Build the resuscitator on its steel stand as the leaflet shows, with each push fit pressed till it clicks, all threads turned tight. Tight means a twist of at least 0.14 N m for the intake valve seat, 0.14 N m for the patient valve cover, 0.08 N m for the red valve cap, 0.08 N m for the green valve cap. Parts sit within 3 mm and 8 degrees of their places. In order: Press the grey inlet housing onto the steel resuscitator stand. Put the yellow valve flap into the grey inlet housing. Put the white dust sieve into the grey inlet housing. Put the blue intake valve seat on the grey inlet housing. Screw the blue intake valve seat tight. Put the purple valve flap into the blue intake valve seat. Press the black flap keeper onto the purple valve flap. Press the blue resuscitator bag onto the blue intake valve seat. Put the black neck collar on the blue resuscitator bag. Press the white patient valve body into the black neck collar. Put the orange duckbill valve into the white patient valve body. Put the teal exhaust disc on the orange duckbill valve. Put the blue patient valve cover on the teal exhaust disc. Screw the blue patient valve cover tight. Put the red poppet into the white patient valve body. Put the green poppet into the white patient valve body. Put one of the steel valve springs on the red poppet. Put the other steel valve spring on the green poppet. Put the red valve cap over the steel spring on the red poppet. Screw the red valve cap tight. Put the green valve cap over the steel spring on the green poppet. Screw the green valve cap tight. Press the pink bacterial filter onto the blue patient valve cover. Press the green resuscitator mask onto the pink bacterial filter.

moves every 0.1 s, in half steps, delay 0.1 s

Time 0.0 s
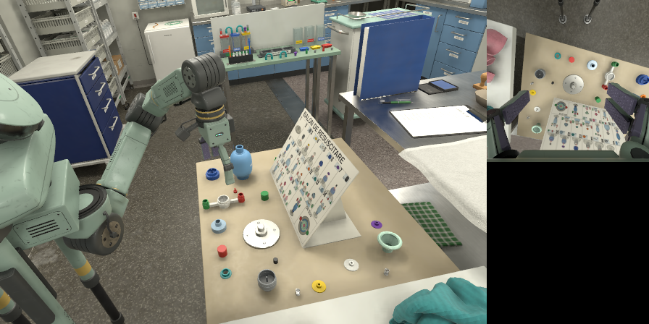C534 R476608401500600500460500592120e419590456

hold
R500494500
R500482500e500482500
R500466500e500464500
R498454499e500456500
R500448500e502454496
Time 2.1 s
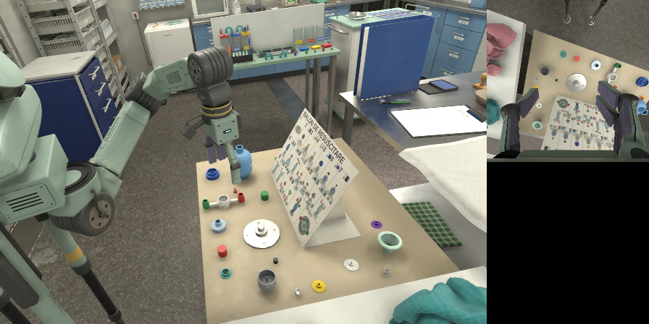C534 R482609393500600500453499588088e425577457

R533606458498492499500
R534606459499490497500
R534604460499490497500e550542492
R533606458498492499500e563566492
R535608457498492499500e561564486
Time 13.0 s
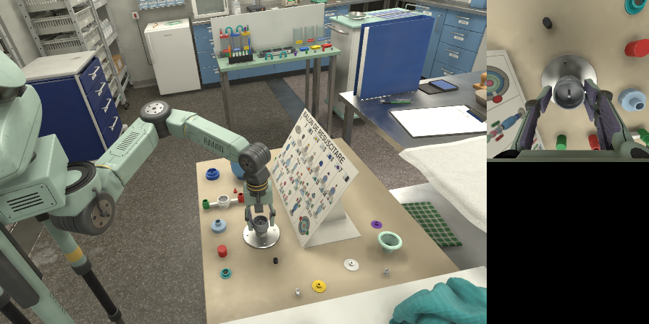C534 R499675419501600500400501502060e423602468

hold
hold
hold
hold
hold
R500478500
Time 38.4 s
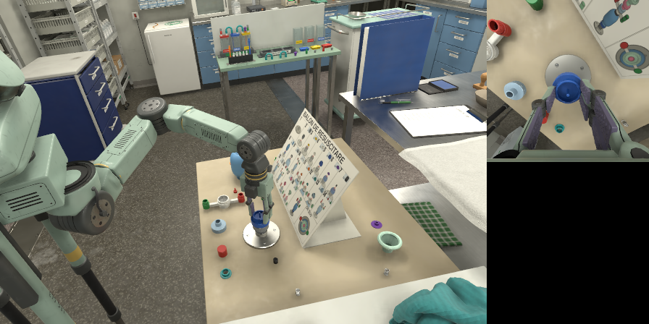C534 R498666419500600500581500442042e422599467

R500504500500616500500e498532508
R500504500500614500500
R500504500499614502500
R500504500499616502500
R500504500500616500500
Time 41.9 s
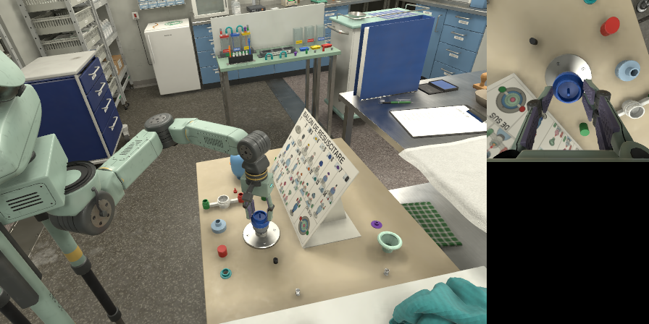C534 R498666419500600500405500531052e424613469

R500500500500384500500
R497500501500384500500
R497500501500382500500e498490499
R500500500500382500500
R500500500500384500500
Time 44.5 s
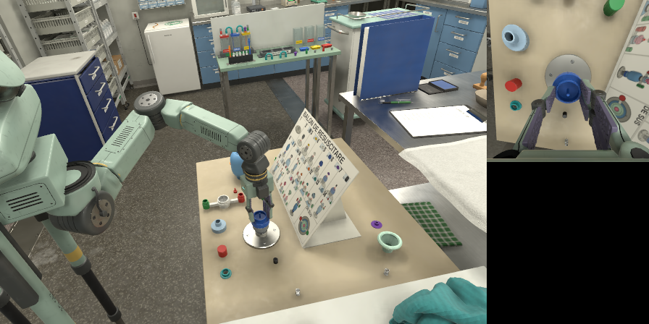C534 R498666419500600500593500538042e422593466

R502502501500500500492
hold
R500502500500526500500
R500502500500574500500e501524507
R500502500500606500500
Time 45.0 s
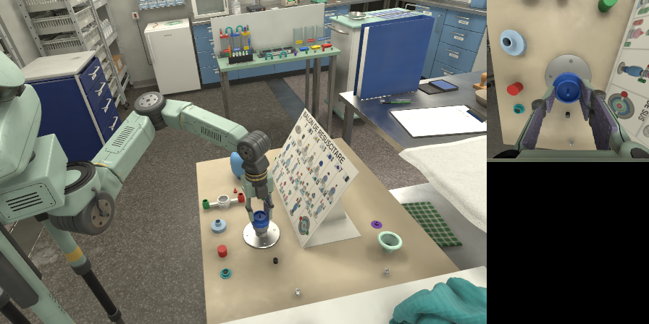C534 R498666419500600500597500524042e422594466

R500502500500618500500
R500502500500616500500
R500502500500618500500
R500502500500618500500
R502502501500618500500
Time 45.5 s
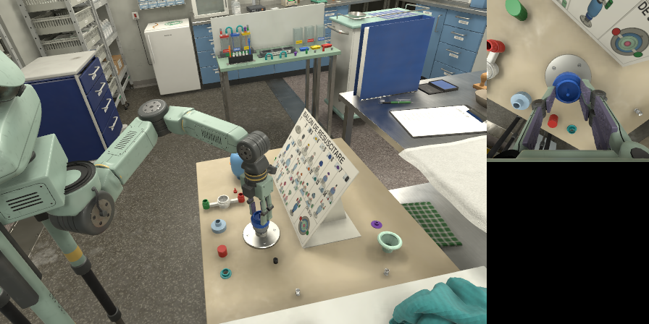C534 R498666419500600500566500425042e422600468

R502502501500618500500e502530505
R502502501500616500500
R502502501500616500500
R502502501500618500500
R502502501500618500500
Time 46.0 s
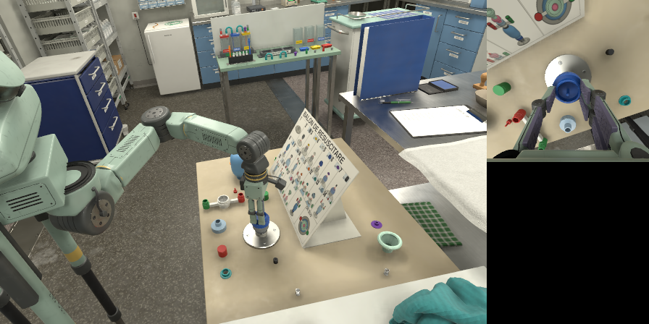C534 R498666419500600500461500408042e423607469

R502500501500616500500
R502500501500618500500
R503500499500616500500
R503500499500618500500
R503500499500616500500
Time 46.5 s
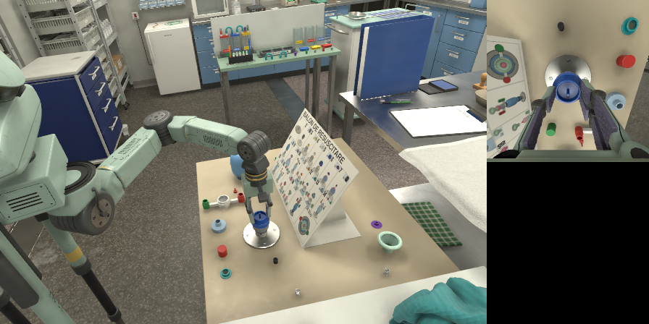C534 R498666419500600500400500494042e423611469

R503500499500616500500e504518500
R503500499500618500500
R501500498500618500500
R501500498500618500500
R501500498500620500500
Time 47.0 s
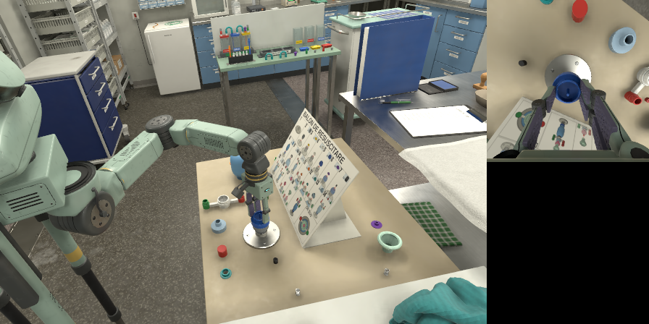C534 R498666419500600500450500586042e424615469

R501500498500616500500
R500500500500592500504
R500500500500544500500
hold
hold
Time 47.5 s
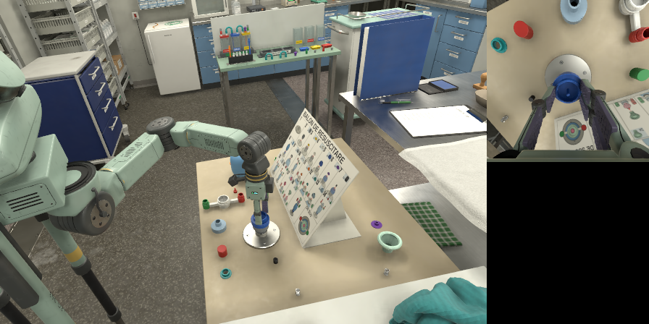C534 R498666419500600500522500598042e424616469

hold
hold
R502500501500500500510
hold
hold
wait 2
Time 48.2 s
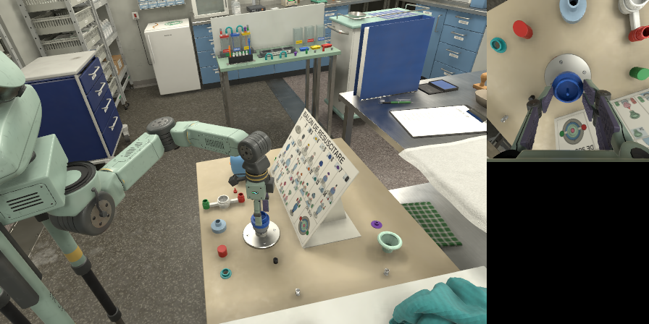C534 R499666419500600500522500598052e424616469

hold
R500500500500474500500
R500500500500432500500e500500500
R500500500500404500500
R500500500500392500500
R500500500500392500500
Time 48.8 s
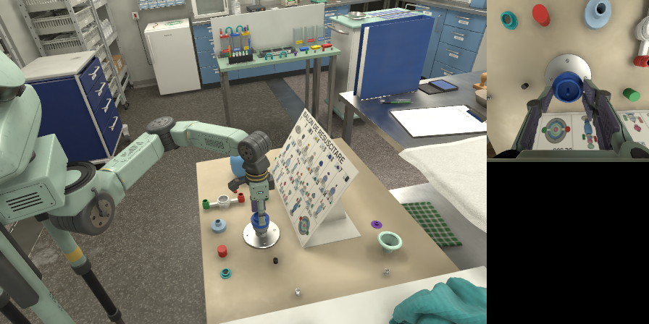C534 R499666419500600500478500598052e424616469

R500500500500392500500
R499500502500392500500
R499500502500394500500e497496501
R500500500500394500500
R500500500500390500500
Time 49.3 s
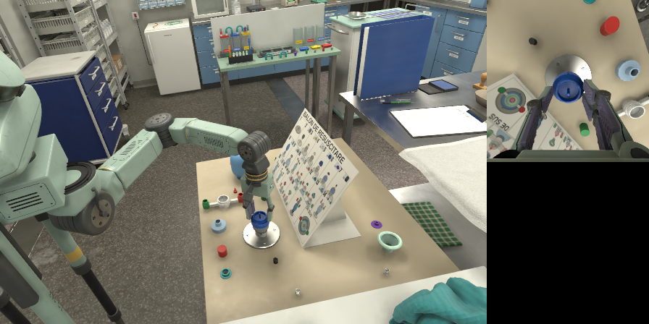C534 R498666419500600500406500533052e424613469

R500500500500392500500
R498500499500394500500
R497500501500392500500
R499500502500392500500
R500500500500392500500
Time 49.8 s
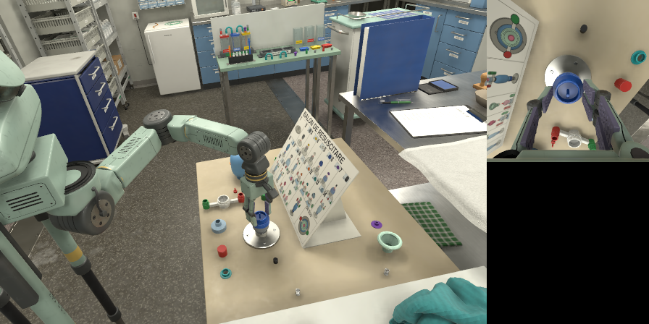C534 R498666419500600500423500436052e423609469

R500500500500392500500e498490499
R500500500500394500500
R500500500500394500500
R500498500500394500500
R499500497500392500500
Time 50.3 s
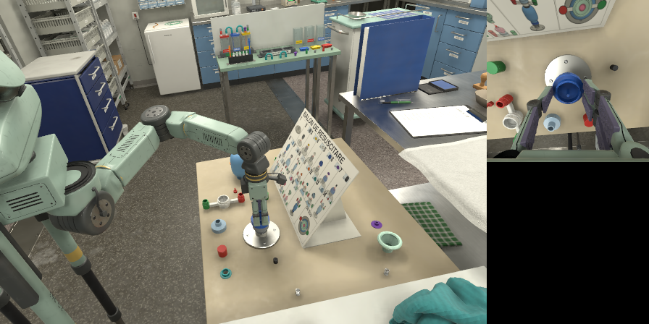C534 R498667419500600500515500401052e423605469

R501500498500392500500
R501500498500390500500
R500500500500390500500e500482496
R500500500500394500500
R500498500500394500500
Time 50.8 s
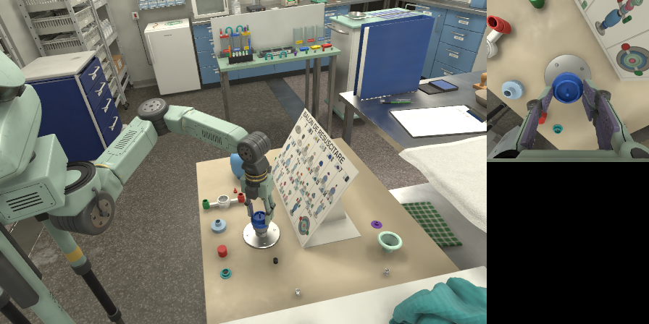C534 R498667419500600500596500471052e422598467

R500498500500392500500
R500500500500418500500
R502500501500460500500
hold
hold
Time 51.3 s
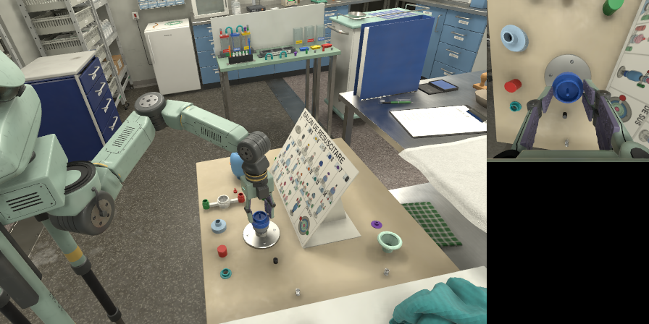C534 R498666419500600500593500538052e422594466

R498500499500500500500
hold
R500500500
R502500501500500500485
hold
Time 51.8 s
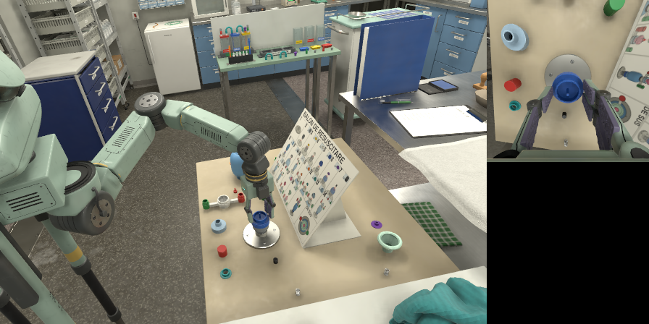C534 R498666419500600500592500538052e422594466

hold
hold
hold
hold
R502500501500500500492
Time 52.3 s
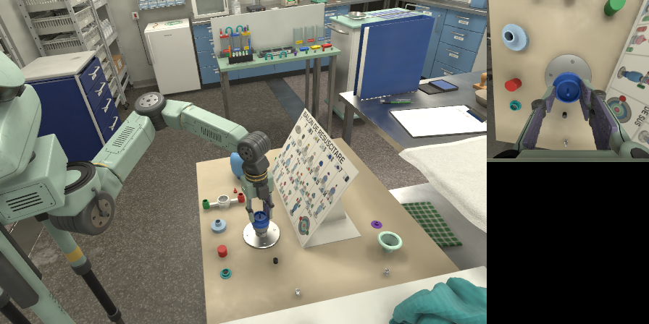C534 R498666419500600500592500538042e422594466

hold
R502502501500524500500e500514504
R502502501500568500500
R502502501500598500504
R502502501498610499500
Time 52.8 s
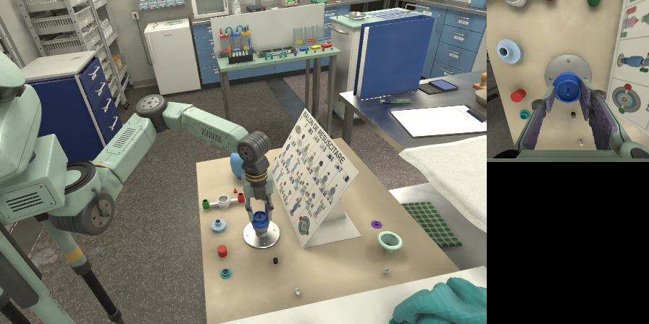C534 R498666419500600500600500506042e422596467

R502502501498608499500
R502502501500608500500
R502502501500608500500
R502502501500608500500
R502502501500610500500e502528505
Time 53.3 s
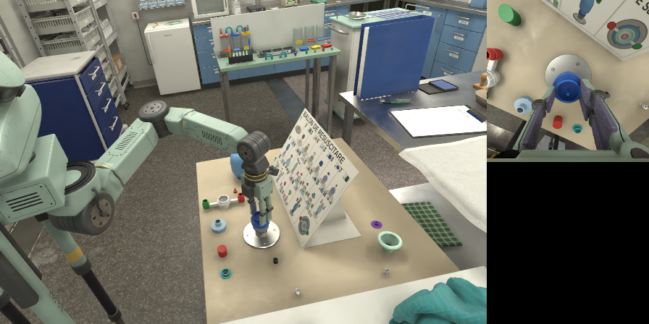C534 R498666419500600500557500418042e422602468

R502502501500608500500
R502502501500608500500
R502502501500608500500
R502500501500610500500
R503500499500610500500
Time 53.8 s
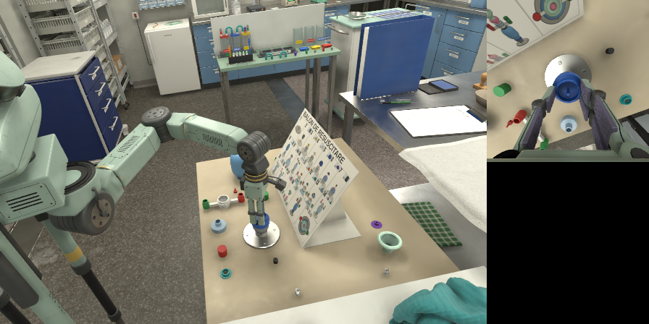C534 R498666419500600500460500408042e423607469

R503500499500608500500
R503500499498608499500
R503500499498608499500
R503500499500608500500
R503500499500610500500e504518500
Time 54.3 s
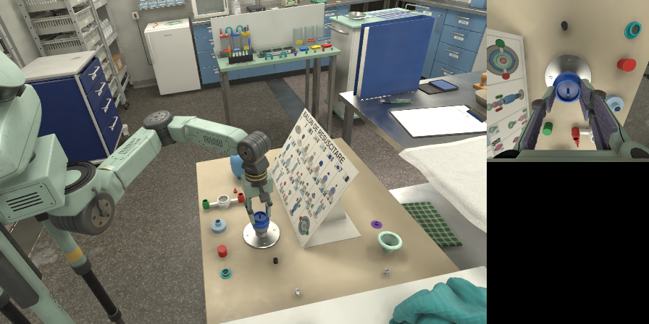C534 R498667419500600500401500487042e423611469

R501500498500608500500
R501500498500606500500
R501500498500608500500
R501500498500606500500
R501500498500608500500
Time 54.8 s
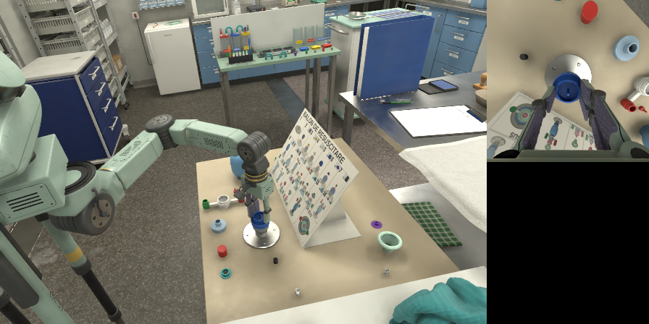C534 R498667419500600500446500584042e424615469

R501500498500606500500
R500500500500608500500
R500500500500584500500
R500500500500540500500
hold
